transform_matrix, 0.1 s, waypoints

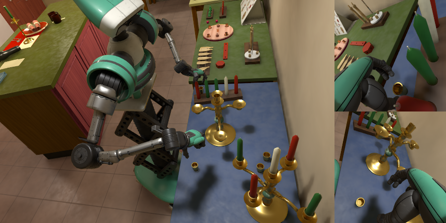R 322 -311 207, 0 0 -100, 49 87 0, 70, tips 15 4 125, 24 89 125, 6 89 125, -10 40 66, -21 39 59. L 278 262 72, 0 0 -100, -65 -76 0, 46, tips 15 -16 124, 24 -77 125, 6 -77 125, -10 -40 66, -22 -39 60. Base. Camera 503 -861 1022, -29 65 -70, 96 20 -22
right matrix: -0.871 0.491 -0.003 0.322 0.491 0.871 0.004 -0.311 0.004 0.002 -1.000 0.207; gripper: 0.070; thumb: 0.015 0.004 0.125; index: 0.024 0.089 0.125; middle: 0.006 0.089 0.125; ring: -0.010 0.040 0.066; little: -0.021 0.039 0.059
left matrix: 0.762 -0.647 0.005 0.278 -0.647 -0.762 -0.003 0.262 0.006 -0.001 -1.000 0.072; gripper: 0.046; thumb: 0.015 -0.016 0.124; index: 0.024 -0.077 0.125; middle: 0.006 -0.077 0.125; ring: -0.010 -0.040 0.066; little: -0.022 -0.039 0.060
base: 0.000 0.000 0.000

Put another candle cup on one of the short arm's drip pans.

right matrix: -0.871 0.491 -0.003 0.322 0.491 0.871 0.003 -0.311 0.004 0.001 -1.000 0.208; little: -0.022 0.039 0.059
left matrix: 0.762 -0.647 0.005 0.278 -0.647 -0.762 -0.003 0.262 0.006 -0.001 -1.000 0.070; gripper: 0.044; thumb: 0.015 -0.019 0.124; index: 0.024 -0.074 0.125; middle: 0.006 -0.075 0.125; ring: -0.010 -0.040 0.067; little: -0.021 -0.039 0.060
